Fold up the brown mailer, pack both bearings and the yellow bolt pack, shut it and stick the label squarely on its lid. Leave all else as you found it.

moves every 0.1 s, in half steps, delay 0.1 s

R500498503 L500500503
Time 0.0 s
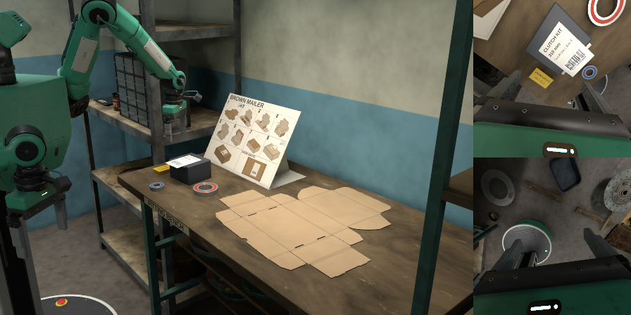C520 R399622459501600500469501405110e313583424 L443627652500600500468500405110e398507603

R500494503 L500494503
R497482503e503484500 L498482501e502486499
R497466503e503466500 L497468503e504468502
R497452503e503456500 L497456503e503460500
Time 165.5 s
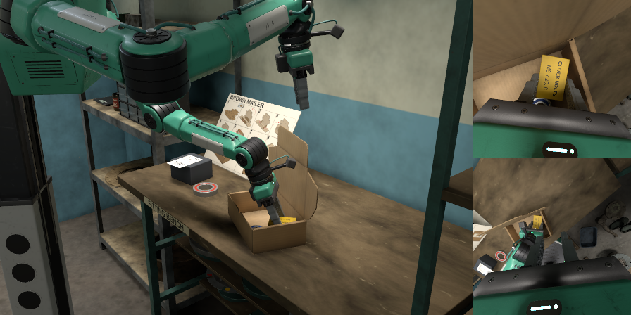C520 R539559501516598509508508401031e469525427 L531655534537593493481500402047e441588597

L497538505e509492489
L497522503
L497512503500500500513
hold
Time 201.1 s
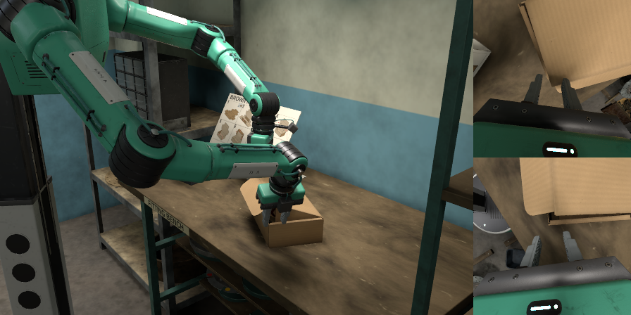C520 R526641515489593536596500528040e458566441 L520632581494600493486492401035e473537654

L505492537500430506500e486502527
L501496520498452504500e492504515
L501498507498482501500e497502503
hold
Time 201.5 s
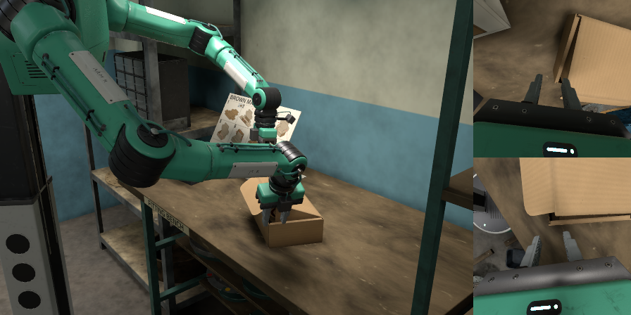C520 R526641515490593536596500528040e458566441 L522631588494599489528491405035e470537659

L497498500
hold
hold
hold
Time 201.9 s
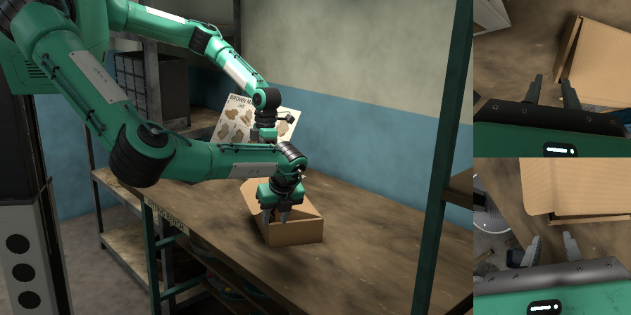C520 R526641515489593536596500528040e458566441 L522631588494599489528491404035e470537659

L497498500
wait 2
R499490493 L486488499513524484500
R501484486 L474476501525550468500
R503476479 L465464499523568462500
R505470478500502500500 L459460495515576461500e498456528
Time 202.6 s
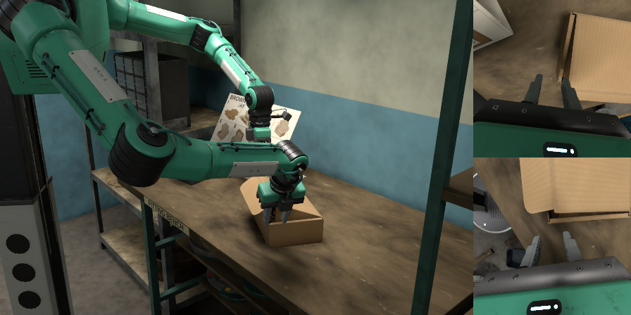C520 R526639513489593536596500528040e457565439 L518628587509600500503500400035e471531660

R510462484502510499500 L452460493507582462500e490460537
R512458492502520499510 L447464490500586463510e481468545
R516458500502526496500 L445472484496582461500
R517458504502530496500 L442482475496574459500
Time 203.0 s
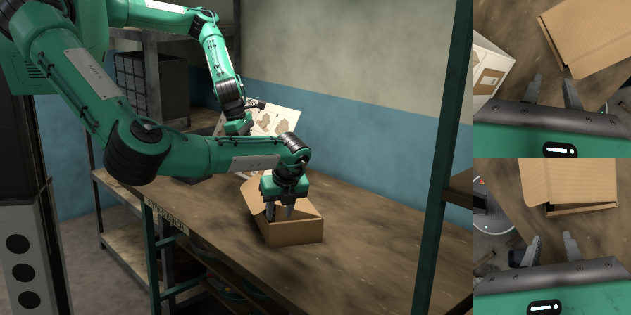C520 R529631509494593537598499518050e456562435 L508619585536593490445512417045e467524671

R515458506502530496500 L443492470497562453500
R515456506502530496500 L443500464497550447500
R514458507502530496500 L446506462501534439500e462588511
R515458506502530496500 L451510460506522432500e469604485
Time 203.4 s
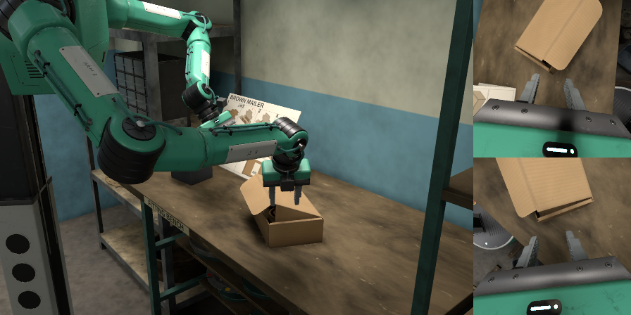C520 R533622510506592539600496495050e455560432 L496618578559575469424538447045e459536676

R517458504503530495500 L455516457515510425500e479620450
R517458504503530495500 L465524456522498421500e486628415
R515458506502530496500 L481536456532492423500e489622391
R516456507502530496500 L496544459539490425500e472618393
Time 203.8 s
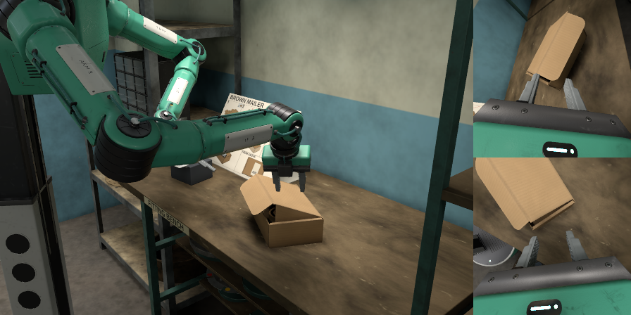C520 R536613511518591537596493472050e455559430 L488623569589538473454579460045e455562661

R516458507502530496500 L509546461544494431500e462600406
R514458507502530496500 L518544469548500439500e465576422
R512462508502528496500e510492502 L527532477542506454500e482542447
R511468507502526496500 L533518483533510467500e488522473
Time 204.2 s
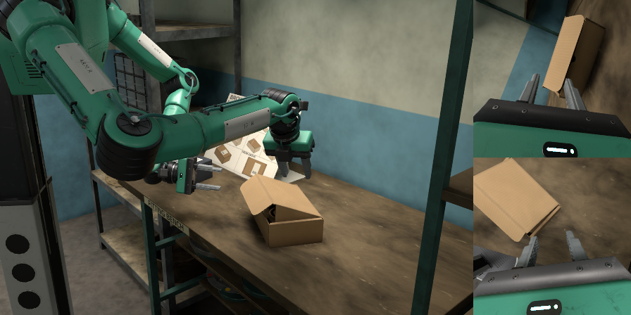C520 R540603512530590533585491449050e456557430 L492633561598496480502600494045e449579644

R510474505500516497500 L533506490519508482500e497508490
R505482503 L523502496e503500495
R500490503 L512496498
R497496503
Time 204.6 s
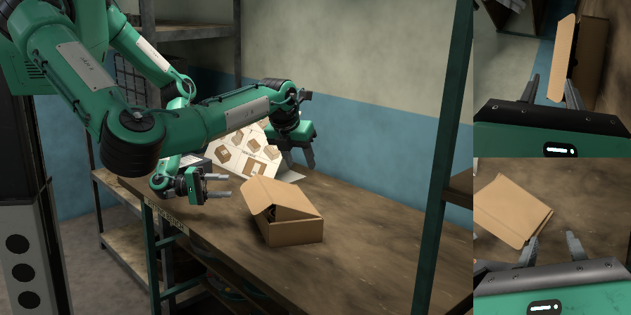C520 R542600513533589531581490443050e457556430 L497634559597490476511599502045e448580643

hold
hold
R494512502498486501500 L510512505
R493530504500474503500 L521524506
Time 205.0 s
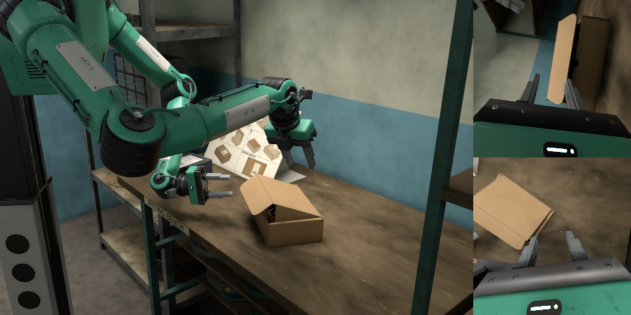C520 R542601513531590532584490446050e457556431 L498635559597491476510599502045e448580642

R490544503501470504500 L537520500
R487554506501468504490 L549510493
R487556506501468504500 L546502492
R485556504498470504500 L532494494
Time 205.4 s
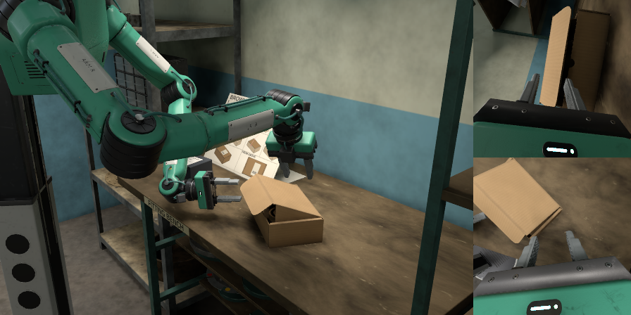C520 R540611514521590538593493465040e457559433 L506638558597490476510599502045e450580638

R485556507498470504500 L514478498e517484501
R485556510501470504500 L501462502e519478513
R488554510501470504500 L501454504
R488556513500470503500 L503452503
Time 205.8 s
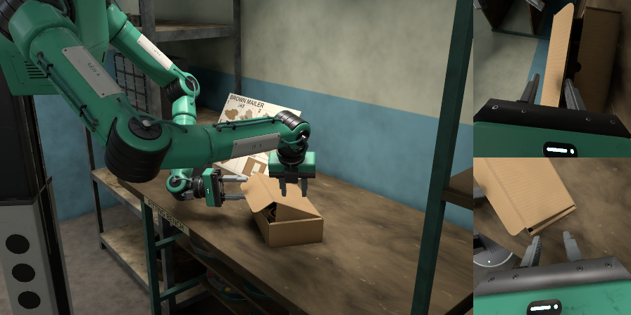C520 R538625515507591542599497490040e458562437 L510632558597491476510599502045e453576641

R489554518500470503500 L508452504
R490554522498470504500 L508454504
R493548522498472504500 L508460504e516478513
R493540522500476503500 L507468505
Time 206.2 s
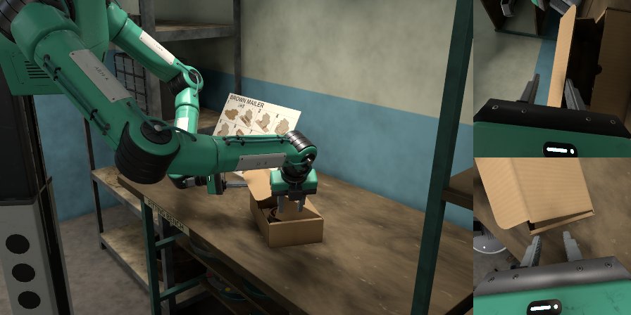C520 R536637520495591542599499513040e462566446 L512622558597491476510600502045e456572645

R494530518500486500500 L504478502
R495522512500496500500 L500486500
R495520507 L487496503500500500500
R496520501 L475502508501498507500
